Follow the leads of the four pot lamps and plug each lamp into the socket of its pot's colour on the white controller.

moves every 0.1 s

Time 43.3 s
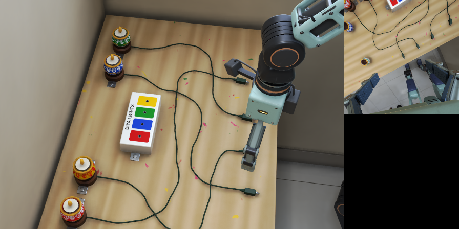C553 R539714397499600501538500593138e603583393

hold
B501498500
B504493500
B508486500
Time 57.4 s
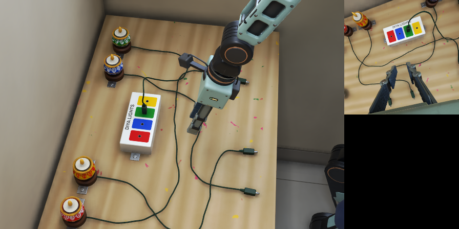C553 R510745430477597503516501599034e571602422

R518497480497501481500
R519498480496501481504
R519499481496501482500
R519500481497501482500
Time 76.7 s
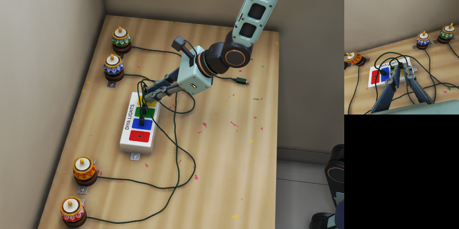C553 R483754459429570510513499599013e560622452

R501503504
R501504503
R501504502
R501503501
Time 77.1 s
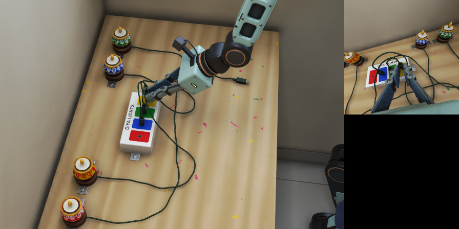C553 R483755460429570510513499599013e560623454

R500503501
R500504501
R500506500
R501507500
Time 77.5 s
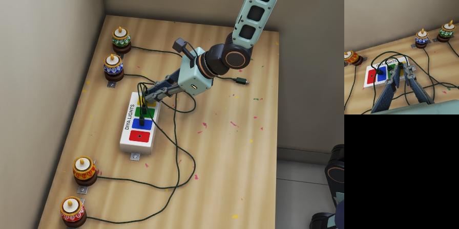C553 R483757460429570510513499599013e560625454

R501509500
R502511500500500498500
R502514500
R503517500
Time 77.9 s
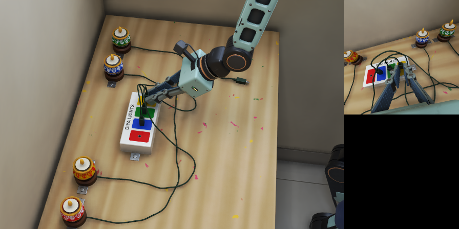C553 R483758460428569511513498599013e559626454

R503518500499500496500
R503515500
hold
hold
R503511500
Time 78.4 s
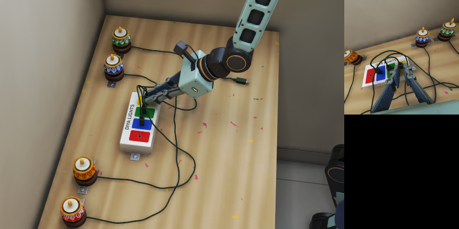C553 R483759460428569510513499599013e558627455

R502507500500500497500
R501502500500500498500
R500497500500500499500
hold
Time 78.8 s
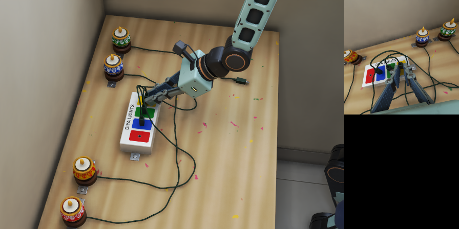C553 R483759460429570510513499599013e559626455

R500496500
hold
hold
R501499500
hold
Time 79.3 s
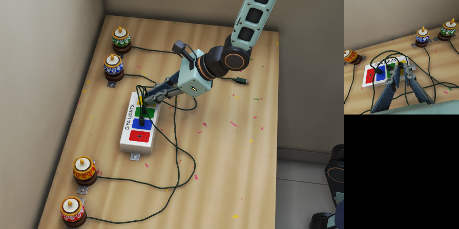C553 R483759460429570510513499599013e559626454

R500499500500500500500
hold
R500500500
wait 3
R500500500500500501514
